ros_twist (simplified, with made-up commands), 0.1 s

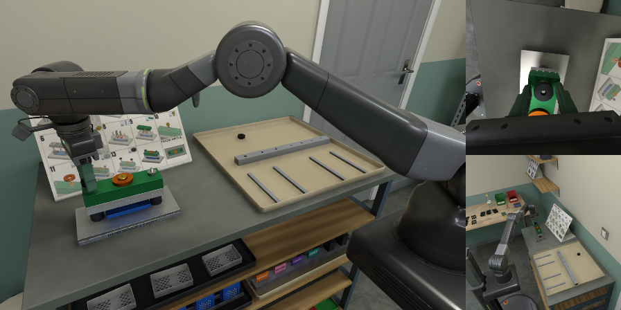R 511 614 130, 0 0 -100, 98 22 0, 39. Base. Camera -113 575 499, 77 -42 -48, -46 -89 3

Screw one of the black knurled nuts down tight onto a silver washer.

twist: {linear: {x: 0.000, y: 0.000, z: 0.000}, angular: {x: 0.00, y: 0.00, z: 0.00}}
gripper: {position: 0.000}
cmd_vel: {linear: {x: 0.000, y: 0.000}, angular: {z: 0.00}}
